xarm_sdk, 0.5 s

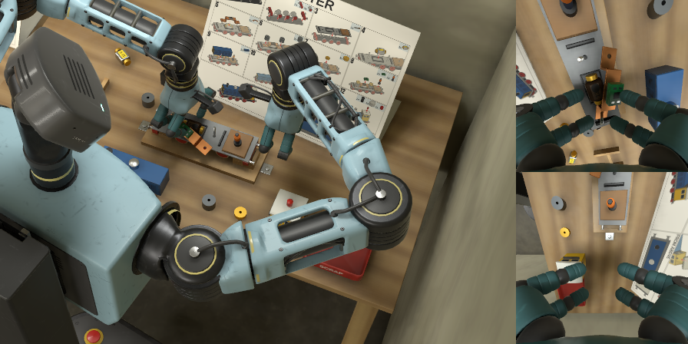R 450 -175 150, 1 0 -100, 98 19 1, 35, tips 19 -25 110, 19 25 110, -19 25 109, -19 -25 110. L 428 33 75, 0 -2 -100, -100 9 0, 41, tips 19 28 113, 19 -29 114, -19 -18 110, -19 18 109. Base. Camera -388 -540 1459, 48 24 -84, 52 -85 6
right.set_servo_cartesian([450.5, -175.4, 150.1, 179.6, 0.0, 101.1])
right.set_gripper_position(264)
right.move_thumb(18.6, -25.5, 110.0)
right.move_index(18.6, 25.4, 109.7)
right.move_middle(-18.6, 24.9, 109.4)
right.move_ring(-18.6, -25.1, 109.8)
left.set_servo_cartesian([428.0, 32.7, 74.9, -179.9, -0.9, -95.2])
left.set_gripper_position(311)
left.move_thumb(18.6, 28.0, 112.7)
left.move_index(18.6, -29.1, 114.1)
left.move_middle(-18.6, -17.9, 109.6)
left.move_ring(-18.6, 18.0, 109.2)
base.move(0.0, 0.0, 0.0)

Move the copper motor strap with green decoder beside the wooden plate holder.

right.set_servo_cartesian([450.1, -175.1, 150.5, 179.6, 0.1, 101.1])
right.set_gripper_position(267)
right.move_thumb(18.6, -25.8, 110.7)
right.move_index(18.6, 25.7, 110.2)
right.move_middle(-18.6, 24.7, 110.0)
right.move_ring(-18.6, -25.1, 109.7)
left.set_servo_cartesian([426.7, 33.8, 68.2, -180.2, -0.1, -95.2])
left.set_gripper_position(217)
left.move_thumb(18.6, 22.0, 109.1)
left.move_index(18.6, -22.1, 109.1)
left.move_middle(-18.6, -21.4, 109.5)
left.move_ring(-18.6, 21.5, 109.0)
base.move(0.2, 0.1, 0.0)
